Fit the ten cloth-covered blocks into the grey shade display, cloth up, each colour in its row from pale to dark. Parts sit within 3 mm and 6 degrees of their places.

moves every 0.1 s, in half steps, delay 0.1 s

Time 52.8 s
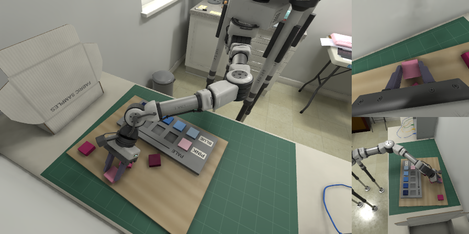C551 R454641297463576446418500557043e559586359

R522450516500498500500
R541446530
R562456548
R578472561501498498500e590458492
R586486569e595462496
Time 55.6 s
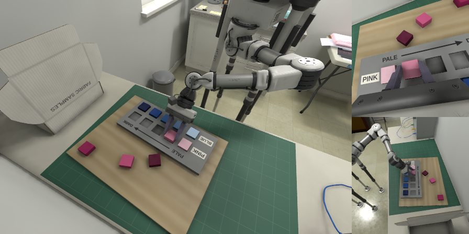C551 R504636337465576445415500553043e611573362

R500508500500500500513
R500504500
R500502500
hold
hold
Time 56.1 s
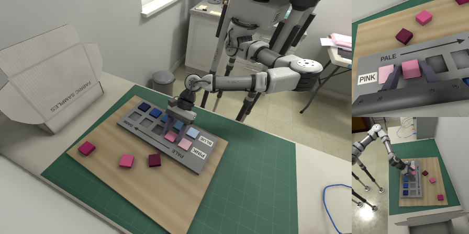C551 R504638337465576445415500553055e611575362

hold
R498486499500498500500
R494470498500498500508
R476460485500492500500
R455460472500486500500e444476489
R433470459500480500500e414484483
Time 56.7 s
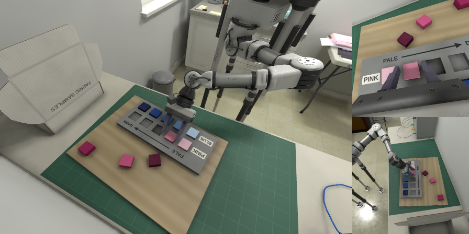C551 R502634335467576444414500551056e609573362

R421482450500476500500e397494483
R416492447502474501500
R416496447500472500500
R416500447500472500500
R418502448500474500500
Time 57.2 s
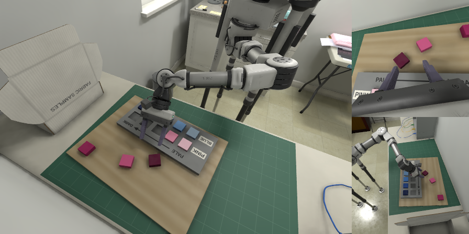C551 R484629323479577439405500533064e584572358

R423506450500476500500
R432510456500478500500
R450518468500484500500
R469524481497490501500
R489520491497496501500
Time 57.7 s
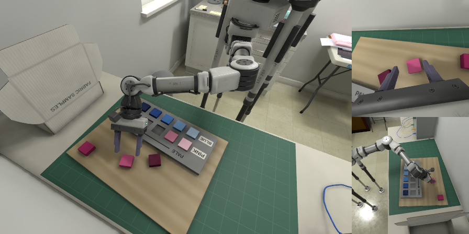C551 R466631312492577437401500513064e559577361

R497512497
hold
hold
hold
R500512494
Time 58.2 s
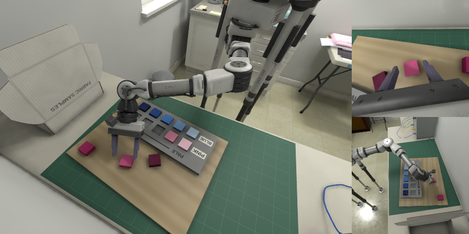C551 R464634311493577436401500511064e556579361

R502522490
R501530492
R502528496500500500486
R501522498
R501514498
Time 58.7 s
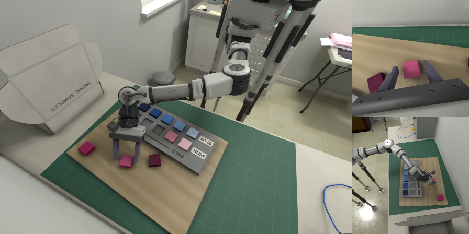C551 R464640309493577436401500511064e556581361

hold
hold
R500500500500500500460
R500500500500500500460
R500500500500500500490
